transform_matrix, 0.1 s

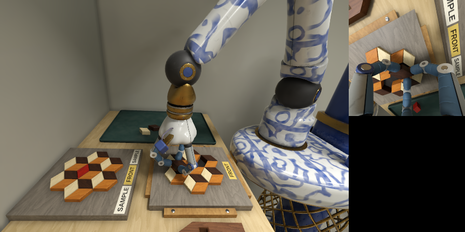R 435 136 44, 1 1 -100, 59 -81 0, 26, tips 0 -24 133, 15 8 130, -19 12 133. Base. Camera 462 467 338, -5 -91 -41, -100 3 5
matrix: 0.810 0.586 0.012 0.435 0.586 -0.810 0.005 0.136 0.013 0.003 -1.000 0.044; gripper: 0.026; thumb: 0.000 -0.024 0.133; index: 0.015 0.008 0.130; middle: -0.019 0.012 0.133
base: 0.000 0.000 0.000

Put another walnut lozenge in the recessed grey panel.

matrix: 0.810 0.586 0.019 0.434 0.586 -0.810 0.010 0.135 0.021 0.003 -1.000 0.039; gripper: 0.011; thumb: 0.000 -0.021 0.131; middle: -0.016 0.007 0.130
